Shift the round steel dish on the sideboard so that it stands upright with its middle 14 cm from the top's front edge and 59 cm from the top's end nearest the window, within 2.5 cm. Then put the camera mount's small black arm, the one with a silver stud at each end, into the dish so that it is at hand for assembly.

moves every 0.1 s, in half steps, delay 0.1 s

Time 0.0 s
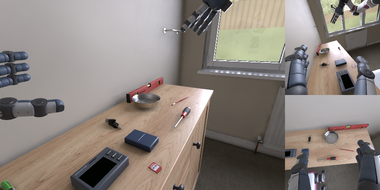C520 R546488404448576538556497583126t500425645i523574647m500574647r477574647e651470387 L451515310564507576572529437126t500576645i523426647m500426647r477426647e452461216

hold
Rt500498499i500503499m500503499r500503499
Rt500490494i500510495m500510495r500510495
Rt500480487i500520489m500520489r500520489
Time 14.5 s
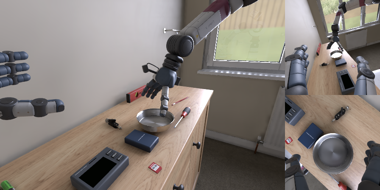C520 R506555379460591491477500597126t500407634i523591636m500591635r477591636e591456402 L452515310564507576572529437126t500576645i523426647m500426647r477426647e452461216

R490496500
hold
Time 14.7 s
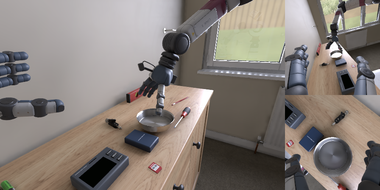C520 R504554379461591490477500597126t500407634i523591636m500591635r477591636e590455402 L451515310564507576572529437126t500576645i523426647m500426647r477426647e452461216

hold
hold
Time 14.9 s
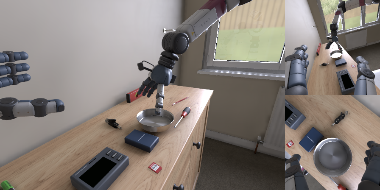C520 R504554379460591490477500597126t500407634i523591636m500591635r477591636e590455402 L451515310564507576572529437126t500576645i523426647m500426647r477426647e452461216

Rt500503502i500502499m500498502r500502499
Rt500508506i500506497m500492506r500503499
Rt500513509i500509495m500487509r500509495
Rt500515509i500505497m500485509r500506497
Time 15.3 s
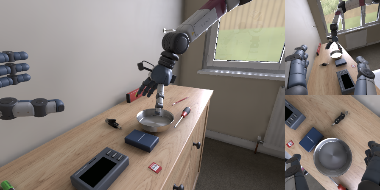C520 R504554379460591490477500597126t500412638i523597633m500585640r477595634e590455402 L451515310564507576572529437126t500576645i523426647m500426647r477426647e452461216

Rt500512507i500502499m500489507
Ri500502499r500502499
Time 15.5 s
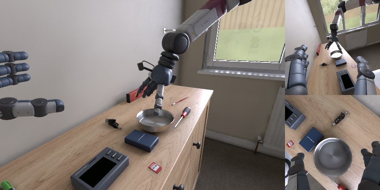C520 R504554379460591490477500597126t500419642i523599632m500578644r477599632e590455402 L451515310564507576572529437126t500576645i523426647m500426647r477426647e452461216

Ri500504497r500502498
Ri500503498r500503498
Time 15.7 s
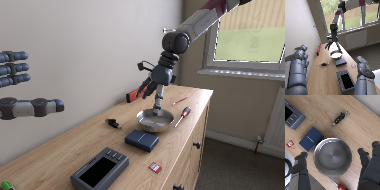C520 R504554379460591490477500597126t500423644i523601630m500575647r477600631e590455402 L451515310564507576572529437126t500576645i523426647m500426647r477426647e452461216

R497500500500502500500t500505500m500495500
R486500499500508500500t500512500m500488500
